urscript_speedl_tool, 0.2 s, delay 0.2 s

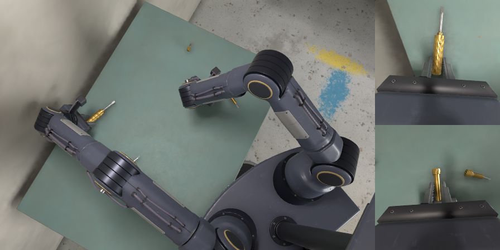R 83 1196 412, 31 87 39, 78 0 -63, 14. L -350 1195 289, 25 94 23, 66 0 -75, 21. Base. Camera 1212, 0 97 22, 100 0 0

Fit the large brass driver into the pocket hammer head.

speedl(in_tool([0.031, 0.009, -0.059, 0.00, -0.02, 0.05]), a=5) # right
rq_move(253) # right
speedl(in_tool([0.000, 0.000, 0.000, 0.00, 0.00, 0.00]), a=5) # left
rq_move(253) # left
set_base([0.000, 0.000, 0.00])
